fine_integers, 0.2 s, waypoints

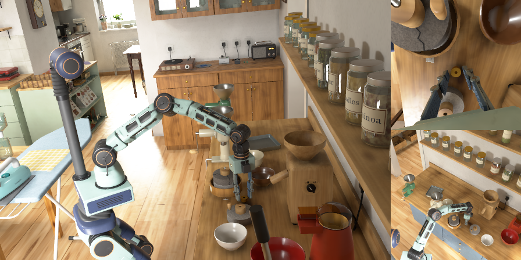R 496 -403 37, 0 0 -100, 99 -17 0, 42. Base. Camera -242 -1620 929, 38 85 -38, 89 -44 -10
49633,-40318,3688,-24031,-20210,-40,4161,0,0,0

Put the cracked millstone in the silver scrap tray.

49430,-40225,6088,-24160,-20139,-149,4462,2,0,0
